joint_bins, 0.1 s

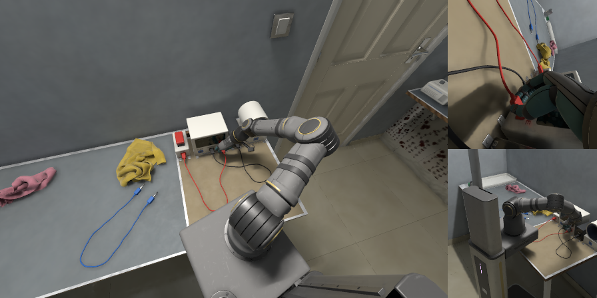R joints 78 68 51 102 -12 34 -123, 453 -137 43, 33 -6 -94, 19 98 0, 13, tips 13 25 104, 18 51 105, 4 51 105. Torso joints 575. Base. Head -30 54. Camera 2 121 777, 51 -29 -81, -50 -86 0

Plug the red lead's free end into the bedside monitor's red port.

127 129 128 126 128 129 128 0 129 130 127 128 127 128 128 128 128 128 128 128 128 128 128
